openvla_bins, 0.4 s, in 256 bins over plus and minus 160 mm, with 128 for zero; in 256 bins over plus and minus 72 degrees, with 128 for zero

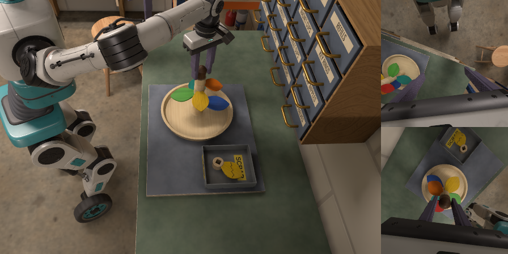R 37 -183 1013, -5 57 82, -83 43 -35, 44. L -185 -434 1094, -5 57 82, -54 -71 46, 128. Camera 1762, 5 -57 -82

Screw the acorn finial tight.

128 128 128 132 80 59 88 128 128 128 128 128 128 255
